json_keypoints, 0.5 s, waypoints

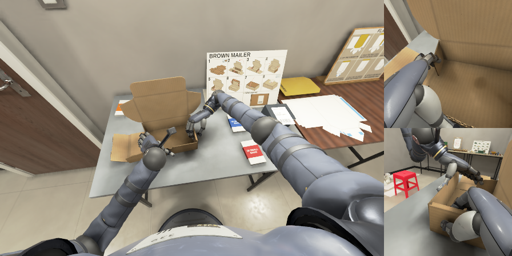R 485 -65 49, -64 17 -75, -13 94 32, 3, tips 16 41 123, 16 59 124, 4 58 123, -12 57 120, -27 61 109. L 469 101 41, 34 -27 -90, -69 -72 -4, 96, tips 14 37 106, 21 -129 107, 4 -131 108, -12 -131 104, -31 -125 83. Base. Head -6 54. Camera 123 -8 628, 59 -6 -81, -11 -99 0
{"right": {"points": [561.9, -85.6, 139.6, 486.9, -75.9, 45.7, 483.9, -54.5, 53.0], "thumb": [15.6, 40.8, 122.5], "index": [15.8, 59.2, 124.2], "middle": [3.8, 57.9, 123.0], "ring": [-12.4, 56.9, 120.1], "little": [-26.9, 61.4, 109.1]}, "left": {"points": [428.4, 134.0, 149.3, 428.9, 59.5, 38.8, 508.8, 143.5, 43.4], "thumb": [13.9, 36.5, 105.8], "index": [21.4, -129.5, 107.1], "middle": [3.8, -130.9, 107.8], "ring": [-12.4, -130.6, 104.2], "little": [-30.7, -125.0, 83.3]}, "base": [0.0, 0.0, 0.000], "head": [-0.106, 0.941]}

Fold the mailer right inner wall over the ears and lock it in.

{"right": {"points": [562.0, -83.3, 128.8, 486.2, -73.0, 35.9, 483.7, -54.2, 42.1], "thumb": [15.4, 60.4, 114.0], "index": [20.5, 46.3, 120.0], "middle": [4.0, 55.9, 122.1], "ring": [-12.4, 56.1, 120.1], "little": [-26.5, 61.3, 109.1]}, "left": {"points": [428.8, 134.5, 148.7, 430.5, 59.1, 38.8, 509.8, 143.7, 43.2], "thumb": [16.5, 35.6, 106.6], "index": [4.0, -138.0, 96.1], "middle": [18.8, -110.4, 114.8], "ring": [-12.7, -131.3, 103.9], "little": [-30.4, -125.2, 83.3]}, "head": [-0.103, 0.940]}
